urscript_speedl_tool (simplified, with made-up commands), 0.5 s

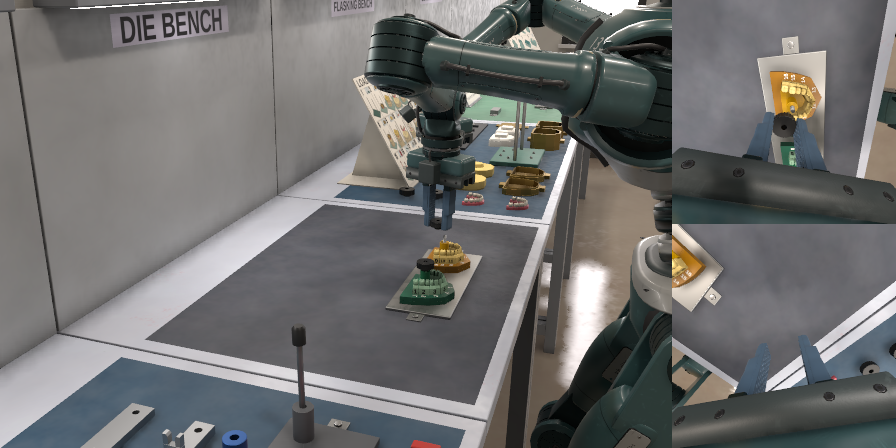R 211 379 1391, 0 100 0, -61 0 79, 36. L 176 405 1186, 0 100 1, 76 1 -65, 25. Base. Camera 1355, 0 33 95, 100 1 0

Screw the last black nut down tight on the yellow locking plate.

right: speedl(in_tool([0.000, 0.000, 0.000, 0.00, 0.00, 0.00]), a=5)
right: rq_move(172)
left: speedl(in_tool([0.015, 0.014, 0.011, 0.00, 0.00, 0.06]), a=5)
left: rq_move(255)
set_base([0.000, 0.000, 0.000])
